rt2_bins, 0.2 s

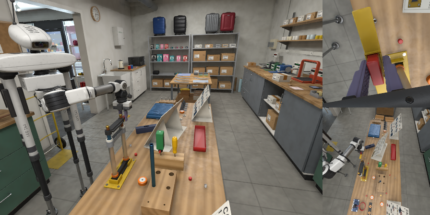R 541 305 237, 0 -2 -100, 86 50 -1, 23. Base. Camera 1414 -251 685, -65 68 -35, 73 68 -3

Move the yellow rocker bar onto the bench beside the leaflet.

0 123 153 98 128 128 128 255 128 128 128
